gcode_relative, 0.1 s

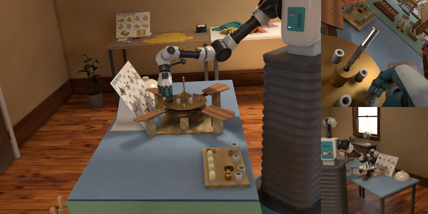R 530 -415 890, -1 1 -100, 64 76 0, 33, tips 15 22 125, 23 70 125, 6 71 125, -10 40 66, -21 39 60. Base. Camera 1526 898 1524, -53 -76 -38, -79 61 -9

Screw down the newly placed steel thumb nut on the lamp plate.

G91 G1 X0.7 Y0.0 Z-0.2 A0.2 B0.4 C4.4 S32.8
